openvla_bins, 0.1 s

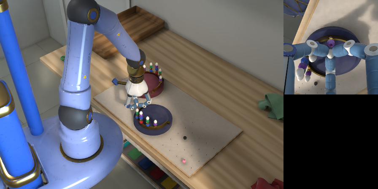R -20 48 1494, 1 73 68, 71 -49 51, 8, tips 0 -12 132, 10 6 132, -10 6 132. Base. Camera 1141, -1 -73 -68

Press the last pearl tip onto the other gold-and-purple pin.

128 130 130 128 128 128 0 128 128 128 128 128 128 128 128 128 128 128 128
